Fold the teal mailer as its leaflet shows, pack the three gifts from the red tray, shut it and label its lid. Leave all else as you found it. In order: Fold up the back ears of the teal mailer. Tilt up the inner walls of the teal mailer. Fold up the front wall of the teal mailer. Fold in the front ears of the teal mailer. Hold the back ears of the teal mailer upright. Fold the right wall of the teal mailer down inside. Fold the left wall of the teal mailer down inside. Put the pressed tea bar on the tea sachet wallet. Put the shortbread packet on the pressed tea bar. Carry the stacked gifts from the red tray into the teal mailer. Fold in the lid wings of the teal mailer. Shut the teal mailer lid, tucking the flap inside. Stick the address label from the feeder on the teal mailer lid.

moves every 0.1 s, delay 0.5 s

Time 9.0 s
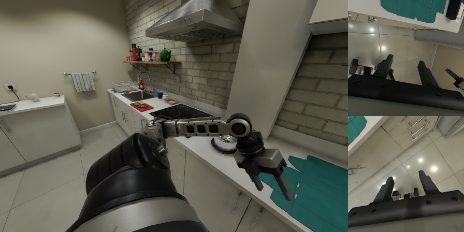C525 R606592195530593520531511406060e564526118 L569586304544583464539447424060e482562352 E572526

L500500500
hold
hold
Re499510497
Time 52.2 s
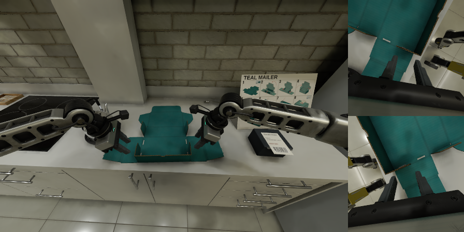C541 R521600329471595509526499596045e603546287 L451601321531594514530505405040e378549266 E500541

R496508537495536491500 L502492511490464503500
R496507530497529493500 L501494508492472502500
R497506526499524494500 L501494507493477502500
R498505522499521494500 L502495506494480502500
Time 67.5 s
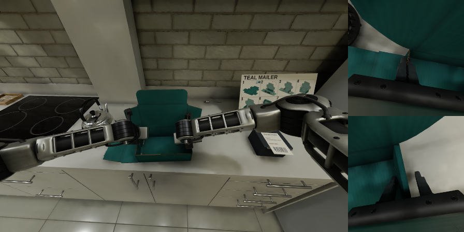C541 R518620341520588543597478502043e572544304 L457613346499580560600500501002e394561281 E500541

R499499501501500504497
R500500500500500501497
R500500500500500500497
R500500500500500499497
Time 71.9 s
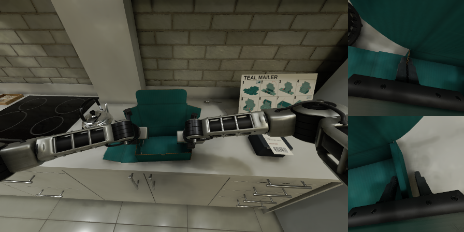C541 R515620340501591543600498502042e580546301 L457613347499580560600500502002e394561281 E500541

R503509500
R503507501
R503506501
hold
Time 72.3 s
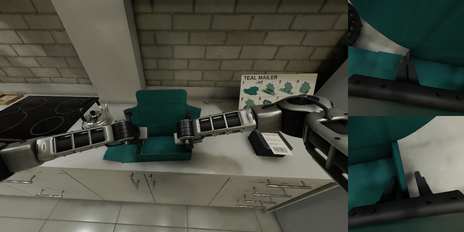C541 R517621340518589543598479503042e573544304 L457613347499580560600500502002e394561281 E500541

hold
R499501502504501505497
R495496502503501511500
R494496502503502514497
R494497502503501513500
R496499501502500508497
hold
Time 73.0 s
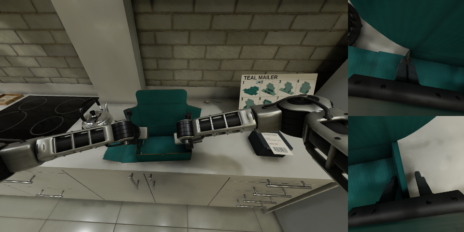C541 R518620340518589543598479503042e573544304 L457613347499580560600500502002e394561281 E500541

R500500500500500500497
hold
R500500500500500500497
hold
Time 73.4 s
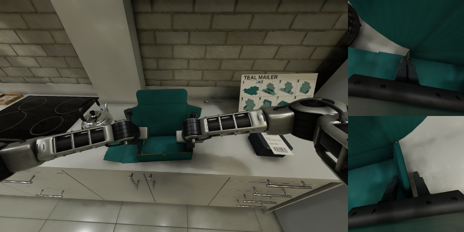C541 R515619340502590544600497501037e580545301 L457613346499580560600500501002e394561281 E500541

R500500500500500500497
hold
R501501500500500500497
hold
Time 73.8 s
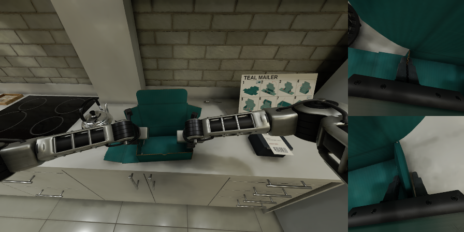C541 R515619341500589545600499501031e581545301 L457613346499580560600500501002e394561281 E500541

R500500500500500500497
hold
R500500500500500500497
hold
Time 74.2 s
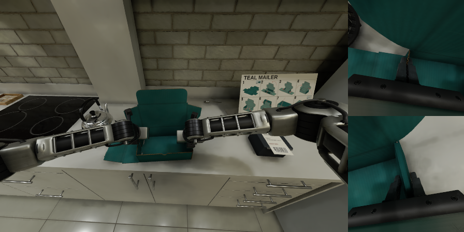C541 R514619341500589545600500501025e581545301 L457613346499580560600500501002e394561281 E500541

R500500500500500500497
hold
R499500501500501500497
hold
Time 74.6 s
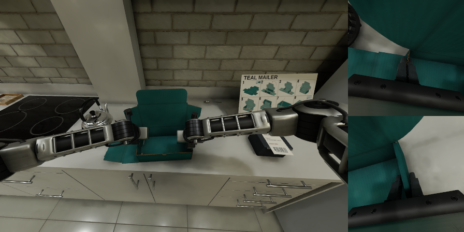C541 R515619341500589545600500501020e581545301 L457613346499580560600500501002e394561281 E500541

R499500501500500499497
hold
hold
R499501500500501500497
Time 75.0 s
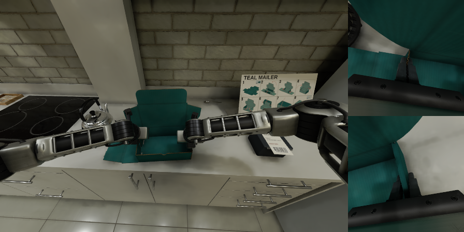C541 R515619340499589545600500501014e581545301 L457613346499580560600500501002e394561281 E500541

R499505500
R499510499
R499515499
R500519498
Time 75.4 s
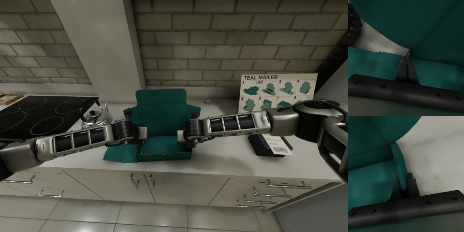C541 R515619341499589545600500502011e581545301 L457613347499580560600500502002e394561281 E500541

R500519498
hold
R500515498
R500512499
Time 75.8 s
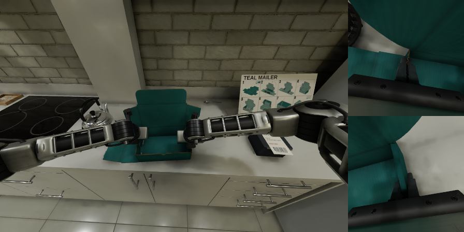C541 R515619341499589545600501502010e582546301 L456613347499580560600500502002e394561281 E500541

R500511499
hold
hold
R500505500500501499507
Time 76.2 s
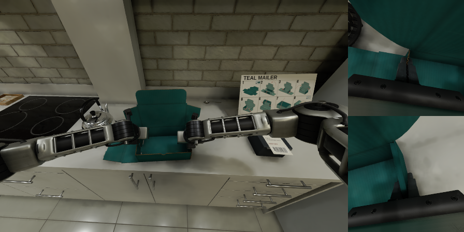C541 R515620341498589545600501502010e582546301 L457613347498580560600500502002e394561282 E500541

R499500502
R499498508500499499500
R499498514501497499497e496494503
R499499511
R498498505501499500497
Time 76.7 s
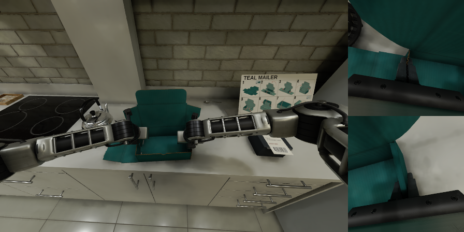C541 R515620341498589545600501502009e582546301 L457613347499580560600500502002e394561281 E500541

R498499501
R498499500501500500497
hold
R497500500
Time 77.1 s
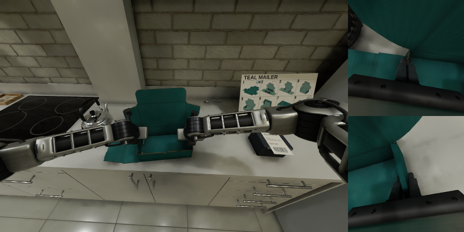C541 R515619344498590544600500505015e581545301 L456613347499580560600500502002e393561281 E500541

R497505500500501500497
R497511499
R499515499
R499520498500501498503
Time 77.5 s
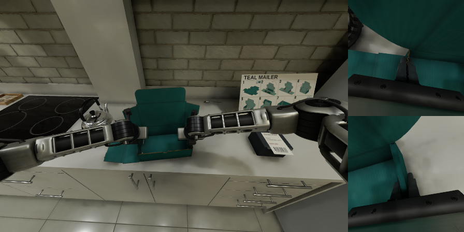C541 R515619344497589545600500506011e581544301 L456613347498580560600500502002e393561281 E500541

R501522497500501495500
R504520497500501491509
R506517499503502488500
R507516500504502487509
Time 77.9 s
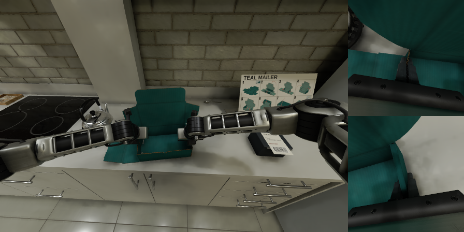C541 R515619345496589545600501506010e581545301 L456613347498580560600501503002e393561281 E500541

R508516500504503487500
R507514500505503489500
R506515500506503492500
R506514500506503495509
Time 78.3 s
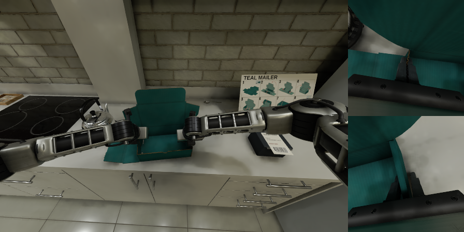C541 R515621344502591542600494508023e579545302 L456613347498580560600501503002e394561281 E500541

R506510501
R505505502
R504504502505502498500
hold
